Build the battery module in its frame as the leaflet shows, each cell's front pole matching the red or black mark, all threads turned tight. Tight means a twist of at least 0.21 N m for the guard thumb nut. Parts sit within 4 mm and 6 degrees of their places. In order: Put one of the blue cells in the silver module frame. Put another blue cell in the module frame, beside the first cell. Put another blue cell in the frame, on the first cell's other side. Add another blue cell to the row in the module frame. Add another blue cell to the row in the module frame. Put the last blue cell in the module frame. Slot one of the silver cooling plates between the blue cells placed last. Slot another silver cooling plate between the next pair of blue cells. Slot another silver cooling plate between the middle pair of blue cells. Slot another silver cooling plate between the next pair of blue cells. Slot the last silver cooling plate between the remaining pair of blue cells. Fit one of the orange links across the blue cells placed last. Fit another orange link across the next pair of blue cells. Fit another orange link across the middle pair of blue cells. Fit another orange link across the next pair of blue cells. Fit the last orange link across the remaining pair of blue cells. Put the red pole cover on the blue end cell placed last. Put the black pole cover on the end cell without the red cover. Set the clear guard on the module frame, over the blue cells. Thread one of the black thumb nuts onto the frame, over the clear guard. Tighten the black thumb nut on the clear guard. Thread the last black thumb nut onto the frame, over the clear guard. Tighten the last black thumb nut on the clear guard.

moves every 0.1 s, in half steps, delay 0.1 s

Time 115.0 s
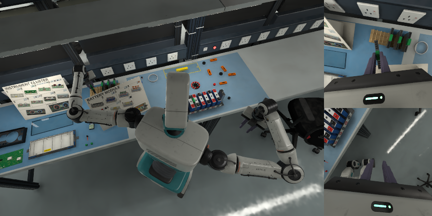C561 R618738342501600501573500431033e639704278 L360765444486597521584500555014e380707356

L503498501 B498500457
R501500497 L503498503 B498500444
B498500438
L503500501 B498500438
B498500444
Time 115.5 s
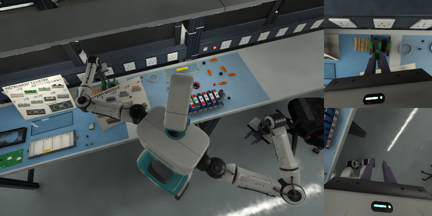C561 R621738322501600501560500420033e631704255 L384765466490597523592500540014e389707375

L499498498 B499500455
B499500471
L497500499 B500500488
R499500503 L495500498
hold
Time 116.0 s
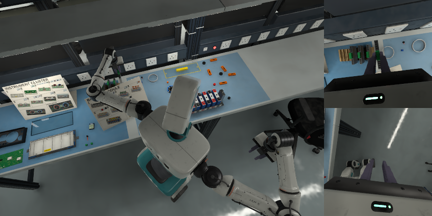C561 R621738304501600501548500412033e622704236 L408765481493597525596501526014e399707391

hold
hold
L518498498
L541498496
L566496496
